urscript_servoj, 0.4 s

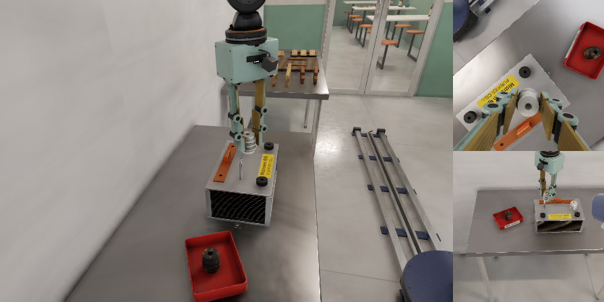R joints -17 44 81 0 57 -116, 878 252 243, -3 -1 -100, 73 68 -3, 40. Torso joints 144. Camera 771 916 599, 21 -84 -51, -97 -22 -3
servoj([-0.2890, 0.7607, 1.4129, 0.0000, 0.9965, -2.0325])
rq_move(197)
set_torso([0.144])

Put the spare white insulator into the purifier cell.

servoj([-0.2898, 0.7858, 1.3957, 0.0007, 0.9621, -1.9811])
rq_move(212)
